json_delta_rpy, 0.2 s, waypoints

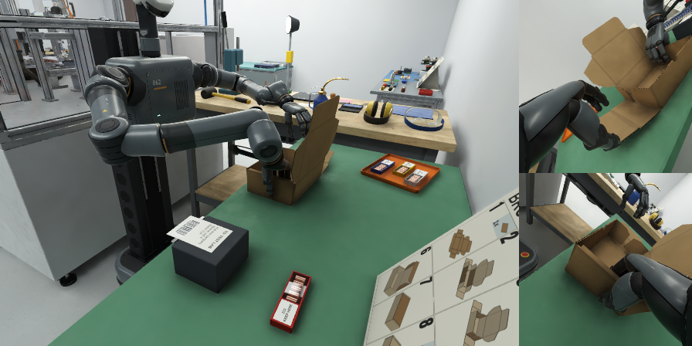R 603 -109 850, 1 0 -100, -4 100 0, 3, tips 17 38 123, 25 58 124, 6 57 124, -13 55 121. L 539 243 920, 37 -21 -91, -80 43 -42, 60, tips 17 -9 124, 27 -85 125, 6 -85 124, -16 -85 121. Base. Camera 911 -782 1275, -42 79 -44, 88 48 3

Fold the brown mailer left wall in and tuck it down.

{"right": {"position": {"x": 0.5, "y": -0.4, "z": -2.4}, "rotation": {"roll": -0.1, "pitch": 0.0, "yaw": -0.1}, "grip": 0.00, "thumb": {"thumb_x": 5.1, "thumb_y": 31.5, "thumb_z": -16.5}, "index": {"index_x": -2.0, "index_y": -19.5, "index_z": -8.8}, "middle": {"middle_x": 0.0, "middle_y": -8.0, "middle_z": -3.7}, "ring": {"ring_x": 0.0, "ring_y": -5.7, "ring_z": -2.5}}, "left": {"position": {"x": 0.5, "y": -0.4, "z": -0.5}, "rotation": {"roll": 0.1, "pitch": 0.0, "yaw": -0.1}, "thumb": {"thumb_x": 0.1, "thumb_y": -0.1, "thumb_z": 0.0}, "index": {"index_x": -0.2, "index_y": -0.2, "index_z": 0.0}, "middle": {"middle_x": 0.0, "middle_y": -0.2, "middle_z": 0.0}, "ring": {"ring_x": 0.2, "ring_y": 0.3, "ring_z": 0.0}}}
